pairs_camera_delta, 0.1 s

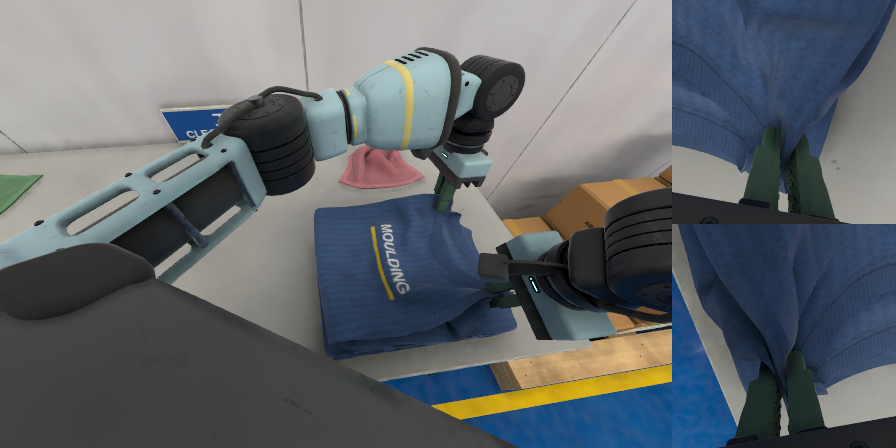R 241 111 349, -2 44 90, -12 -89 44, 7. L 214 -46 471, 2 72 70, -13 -69 71, 8. Base. Head 22 52. Camera 1264, 0 -61 -79

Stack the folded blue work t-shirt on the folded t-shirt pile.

R: position x=+8 y=+8 z=+12 grip=-3 | L: position x=+8 y=+8 z=+13 rotation rx=-0.6 ry=+0.1 rz=+0.0 grip=-3
